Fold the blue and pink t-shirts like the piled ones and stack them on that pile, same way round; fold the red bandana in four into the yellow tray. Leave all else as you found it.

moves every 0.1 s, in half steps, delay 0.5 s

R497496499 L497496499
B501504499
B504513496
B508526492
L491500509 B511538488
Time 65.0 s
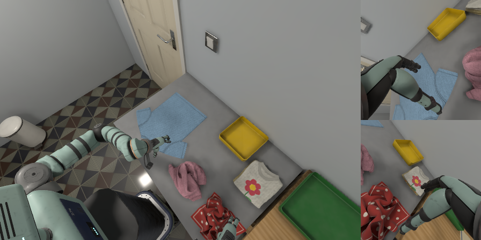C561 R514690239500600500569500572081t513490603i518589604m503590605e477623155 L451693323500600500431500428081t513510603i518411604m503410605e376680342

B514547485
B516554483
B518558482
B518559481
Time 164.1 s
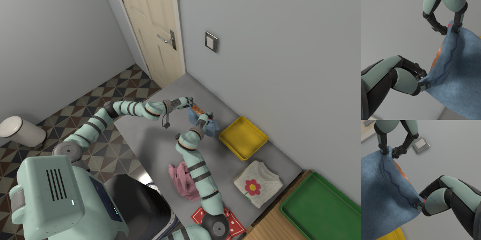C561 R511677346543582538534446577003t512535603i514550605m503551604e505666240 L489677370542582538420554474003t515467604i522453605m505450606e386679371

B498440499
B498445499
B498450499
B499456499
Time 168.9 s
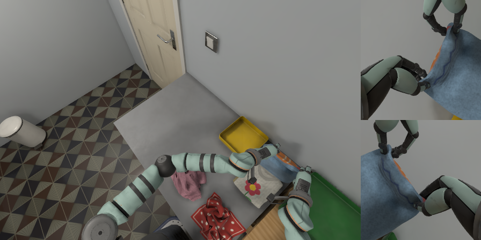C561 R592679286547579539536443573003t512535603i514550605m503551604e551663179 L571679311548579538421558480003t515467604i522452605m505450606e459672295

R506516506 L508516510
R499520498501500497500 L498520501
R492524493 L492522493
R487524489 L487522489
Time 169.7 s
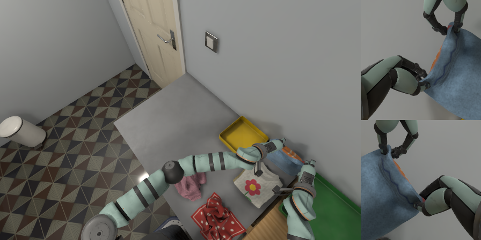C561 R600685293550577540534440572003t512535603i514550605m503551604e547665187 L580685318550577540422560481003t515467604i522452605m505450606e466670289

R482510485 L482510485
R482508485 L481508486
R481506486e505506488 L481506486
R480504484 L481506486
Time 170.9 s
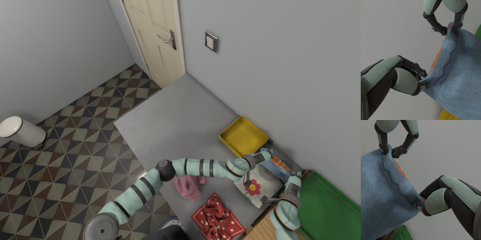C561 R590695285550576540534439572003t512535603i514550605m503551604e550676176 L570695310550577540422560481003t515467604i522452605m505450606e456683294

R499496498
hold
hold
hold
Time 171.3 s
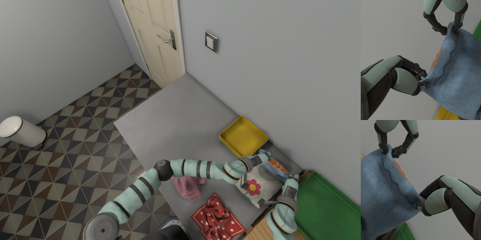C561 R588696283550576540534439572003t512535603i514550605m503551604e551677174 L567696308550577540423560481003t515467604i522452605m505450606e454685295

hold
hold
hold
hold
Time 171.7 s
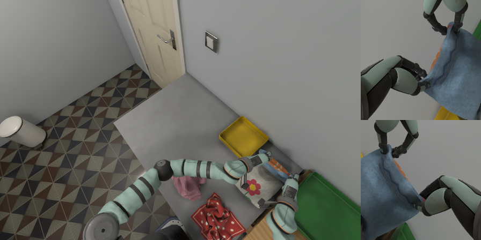C561 R588696283550576540534440572003t512535603i514550605m503551604e551677174 L567696308550577540422560481003t515467604i522452605m505450606e454685295

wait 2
R493500495 L492500493
R487502489498500501500 L487502489
R483504486 L484504488498500501500
R483504486499500503500 L482506487
R482508485 L482506485499500503500
R480510484 L480508484e490506503
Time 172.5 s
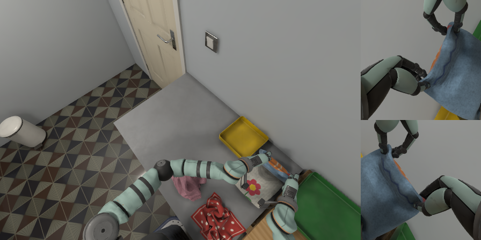C561 R588696283550576540534439572003t512535603i514550605m503551604e551677174 L567696308550577540422560481003t515467604i522452605m505450606e454685295

R480510484498500501500 L480512484
R479510482 L479512482498500501500
R477512483499500503500 L476512481497500502500
R479514482497500504500 L477514483
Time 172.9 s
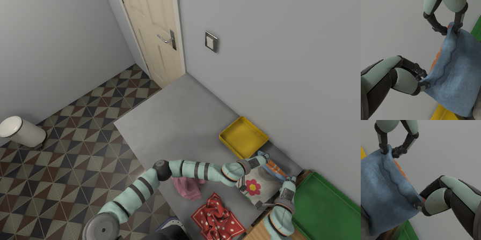C561 R585697280549578540535441572003t512535603i514550605m503551604e551680170 L564698305549577540422560481003t515467604i522452605m505450606e451688295

R478516480 L479516482499500503500
R476518481497500504500e500508488 L478516480497500504500
R476518481497500504500 L475518480497500504500
R476518481497500504500 L476518481497500504500
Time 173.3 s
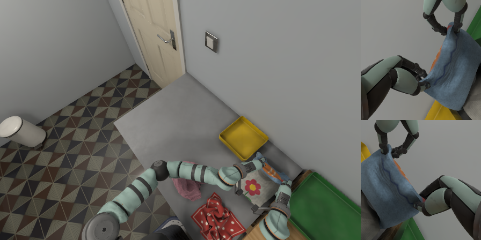C561 R581700277549578539535441573003t512535603i514550605m503551604e551682168 L560700302548578539421558480003t515467604i522452605m505450606e448691296

R476520481496500505500 L477520483496500505500
R478520480496500505500m501491497 L478522480496500505500
R479524482496500505500 L478524480496500505500
R480524484496500505500 L479524482497500504500e488508500
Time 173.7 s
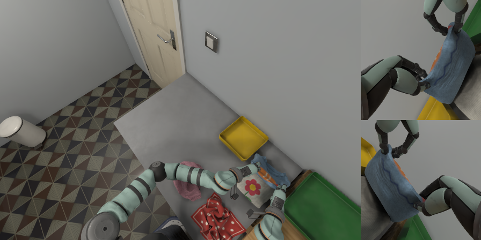C561 R576705273547580538537444574003t512535603i514550605m503551604e551685164 L556704298547580538420556479003t515467604i522452605m505450606e445695295

R480524484497500504500 L481524486497500504500t501474487e488508500
R481522486497500504500m500491496 L482522487496502505500
R483524486496500505500 L483522486496502505500
R483524486i503482493 L484524488497500504500
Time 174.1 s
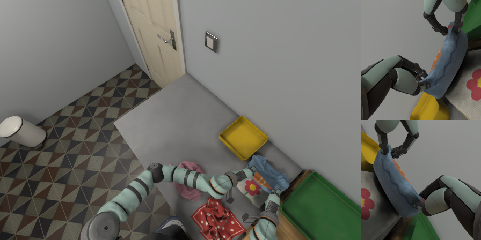C561 R571710269544582536539447575003t512535603i514550605m503551604e550688161 L551710294544582536418553478003t515467604i522453605m505450606e442699295

R484522488497500504500 L484524488497500504500
R487522489497500504500t504523489i502482492 L484522488497500504500
R488520491497500504500e499504498 L488520491497500504500
R488520491497500502500e497504499 L491520491
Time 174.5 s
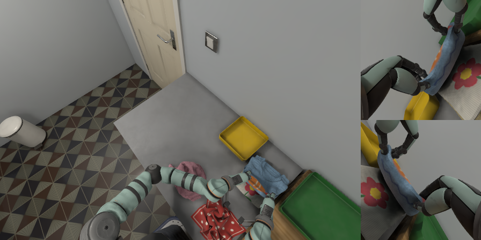C561 R567716265541585533540450577003t512535603i514550605m504550605e549692158 L546716291541585533416550477003t515467604i522453605m505450606e438702294

R491518491497500502500i494484493m500490496e496506500 L491520491499500503500
R492516493i493485493e496506500 L491516491497500504500
R493516495499500503500t502525488 L492514493
R493512495499500503500i498482492 L493512495498500501500
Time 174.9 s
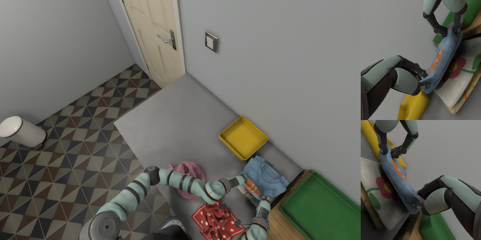C561 R564722263539587532542453578003t515534603i522549605m504550605e548694157 L543722288539587531415547476003t515467604i522453605m505450606e436705293

R495506496498500501500
L497500499
hold
Rt506525487
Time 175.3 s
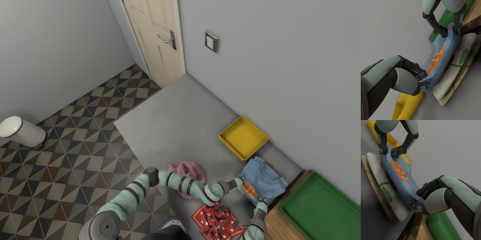C561 R562726262538588530542455578003t513534603i519549605m504550605e547695156 L542726287537588530414545475003t515467604i522453605m505450606e435706292

hold
Rt505524488 Lt501475488
R500500500499500503500t504515494i503488496m500493497 L499500498499500503500t500484493i495511495m499507497
R500500500497500504500t503501499i503496499m500499499 L500502500497500504500t498498499i496502499m499501499
R499500498496500505500t502494501i502502500m500501500 L498500501496500505500t498505501i497497500m499498500
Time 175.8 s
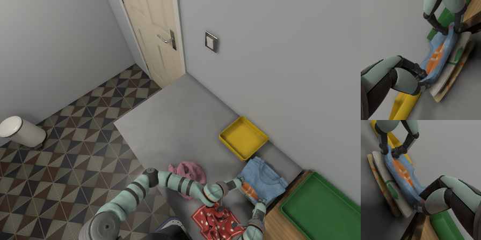C561 R561728261537588529543456579003t510534603i514549605m504550605e546696156 L541728286537588529414544474003t515467604i522453605m505451606e434707291

R499500498496500505500t501492501i502504500m500503500 L498500501496500505500t498506501i498496500m500497500
R498500501496500505500t501492500i502505500m500504500 L498500501496500505500t498507500i498494500m500496500
R498500501496500505500t500492500i502505500m500505500 L497500499496500505500
R497500499496500505500t501490500i501506500m500505500 L498500501496500505500t499509500i499493500m500494500
R499498498496500505500t500490501i501507500m500504500 L500500500497500504500t500508500m500497500
R499496498497500504500t500495500i500507500m500505500 L499498498498500505500t500511500i499492499m500496500
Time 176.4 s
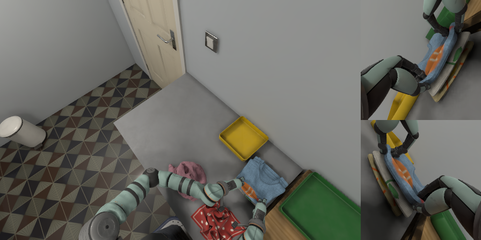C561 R561729261534590528544458579006t512531604i516549605m503550605e547695156 L541729286535590528413542474007t514470604i519451605m503450605e435707291

R497496499497500504500i500508500m500506500 L499496498496500505500t500506500i500493499m500496500
R497496499496500505500t500499500i500507500m500507500 L497496499496500505500i500492499m500494499
R497498499496500505500t500497500i500508500m500508500 L496498497497500504500t501502501i501496501m500492500
R497498499497500504500i499504500 L496498497496500505500t501502500i501499501m500492500
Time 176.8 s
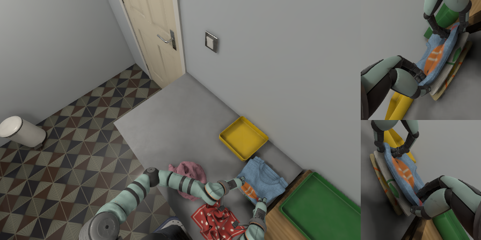C561 R561729261531592525546463581020t513523604i518555605m503555605e547694157 L541729286531592525412538472017t512474604i517445605m503445605e436706292

R499496498497500504500t500495500m500505500 L497496499496500505500t501504500i501498501m500491500
R499496498496500505500i499499500 L499496498497500504500m500493500
R497496499m500501500 L499496498497500504500t500503500m500495500
R496492497498500501500t500498500m500499500 L497490499m500501500
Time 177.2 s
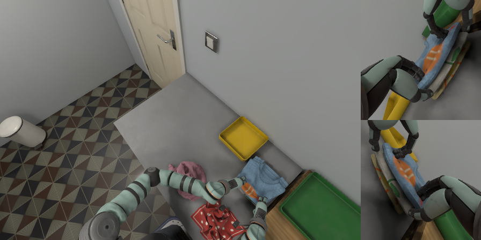C561 R561729261528593523547466582032t513518604i519564605m503561605e548693158 L541729286528593523410534472032t512483604i517437604m503441605e437705292

R496484497m500499500 L496484497i500499500
R496478497 L495478496t500501500m500503500e504490507
R494474497t500499500i500501500 L495474496e505488509
R494470497m500501500 L495472496
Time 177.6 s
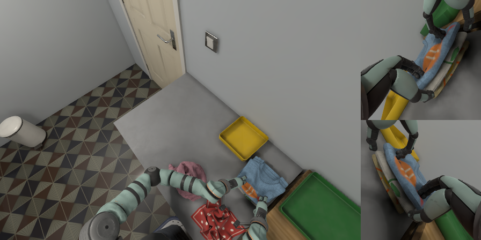C561 R561729261525595520548470583042t513513604i518567605m503568605e549692159 L540730286525595520409530471043t513487604i518434605m503430605e438704292

R494468494 L493468495
R493468492497500504500 L491468496498500501500
R491468489496500505500 L487468493496500505500
R488466486497500504500 L483466491496500505500
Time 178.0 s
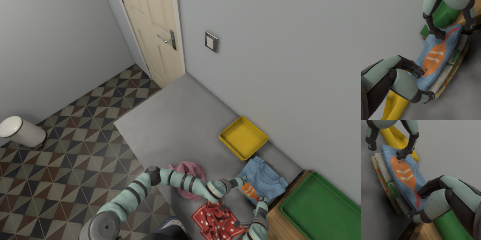C561 R560726260524595520548471583042t513512604i517567605m503567605e549690158 L540726286524595520409529471044t513488604i518433605m503432605e438703294

R486464483497500504500e510476494 L481464490497500504500
R484462479496500505500 L475462489497500504500
R480460477496500505500 L472460486496500505500
R478458473496500505500 L469460485496500505500
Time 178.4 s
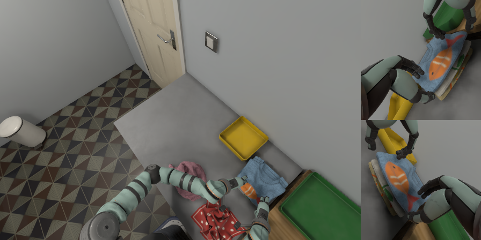C561 R559721259523595519548472583044t513511604i518568605m503568605e550688158 L539721285524595519409529470044t513489604i518433605m503432605e438701294

R476456470496500505500 L466458484496500505500
R477454467496500505500 L463454484497500506500
R480462472 L467460486
R487478484 L482478492
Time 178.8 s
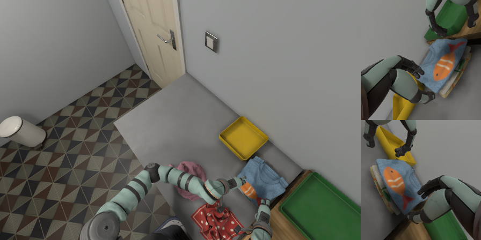C561 R556713255520597516549476584044t513511604i518568605m503568605e553682155 L534713282520597516408524470044t513489604i518433605m503432605e438699296

hold
hold
hold
hold
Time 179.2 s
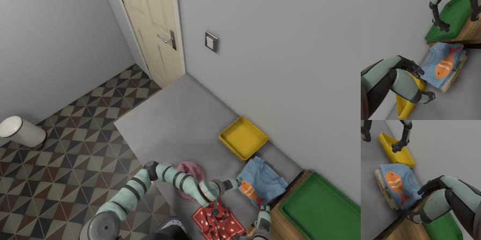C561 R552705249517598514550479584044t513511604i518568605m503568605e555678153 L527705280517598514407521469044t513489604i518433605m503432605e438698298

hold
R498496501
hold
hold
